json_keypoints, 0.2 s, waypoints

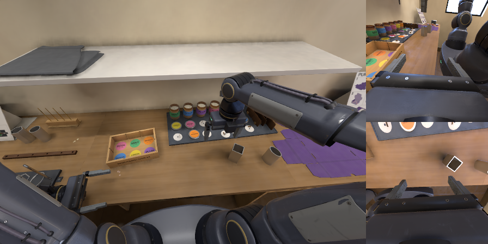R 348 -201 215, 1 0 -100, 0 -100 0, 110. L 254 259 105, 12 -98 -14, -99 -12 0, 110. Base. Head -8 46. Camera 51 -10 635, 68 -9 -73, -13 -99 0
{"right": {"points": [347.0, -201.3, 334.9, 347.9, -136.5, 214.8, 347.9, -266.5, 215.0]}, "left": {"points": [239.8, 376.7, 121.0, 189.6, 250.8, 104.7, 318.6, 266.5, 104.5]}, "base": [0.0, 0.0, 0.000], "head": [-0.133, 0.811]}

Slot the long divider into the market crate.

{"right": {"points": [360.3, -242.3, 326.1, 367.7, -197.1, 206.4, 367.6, -287.1, 206.3]}, "left": {"points": [240.0, 376.4, 120.9, 189.8, 250.5, 104.6, 318.8, 266.2, 104.4]}, "base": [-0.2, -0.1, 0.000], "head": [-0.131, 0.811]}
